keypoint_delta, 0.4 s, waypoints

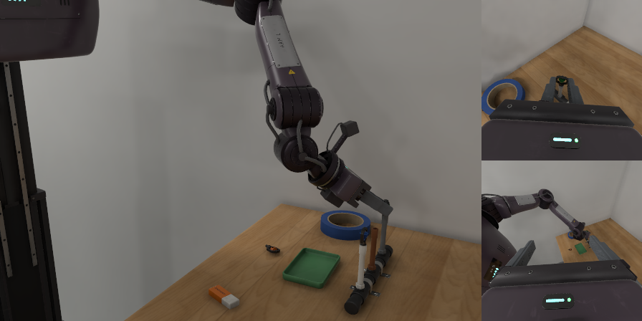R -193 -127 629, 62 40 68, 70 10 -70, 110. L 265 342 832, 81 57 13, 15 1 -99, 23. Camera 469, 0 29 96, 100 1 0

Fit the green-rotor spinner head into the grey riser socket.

R499500500499500500500500500 L500500501503501472495502525
